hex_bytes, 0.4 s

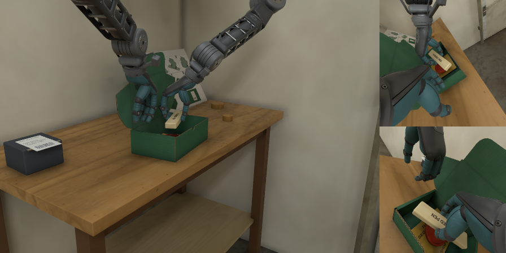R -45 308 1094, 1 100 1, -99 1 13, 31, tips 15 22 124, 21 68 125, 4 68 125, -13 68 122. L -132 273 955, -17 97 -19, -36 -24 -90, 45, tips 14 -16 124, 21 -76 125, 4 -77 126, -13 -77 121. Base. Camera 419, 0 30 96, 100 -1 0

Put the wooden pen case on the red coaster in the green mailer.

7AF8538458007FF771D5180080080080080080080080080080080080080080080080080080086A800800800800800800800800800800800800800800800
